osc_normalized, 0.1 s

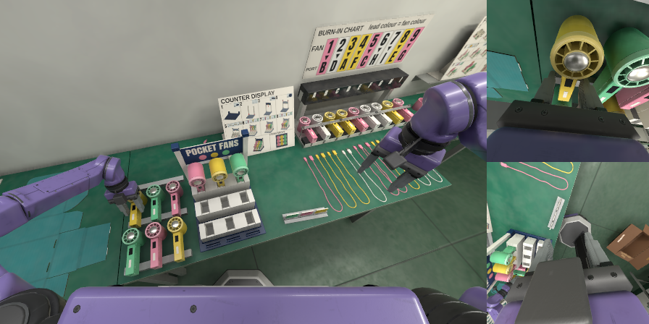R 358 -330 373, 0 0 -100, -71 -71 0, 64. L 396 433 54, -33 -9 -94, 26 -96 0, 46. Base. Head 0 54. Camera 123 0 761, 58 0 -81, 0 -100 0

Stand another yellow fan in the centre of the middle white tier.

[0.000, 0.000, 0.000, 0.000, 0.000, 0.000, -0.36, -0.001, 0.000, -0.017, 0.000, 0.000, 0.000, 0.03, 0.000, 0.000, 0.000, 0.000, 0.000]
